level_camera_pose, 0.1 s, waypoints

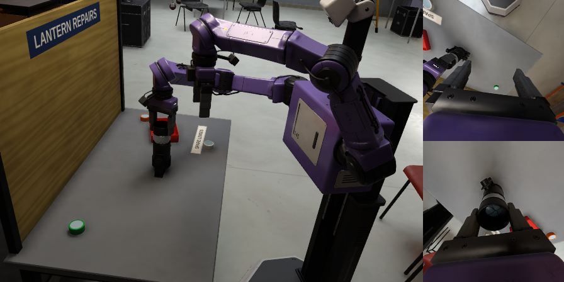R -125 608 1144, 1 100 0, -91 1 42, 61. L 5 430 970, 0 100 0, 20 0 -98, 94. Base. Camera 782, 4 49 87, 100 -8 0
R469652536501600500409501542061 L501607492500600500520500402094 B500500500

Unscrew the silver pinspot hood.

R468652536500600500412500547074 L501607493
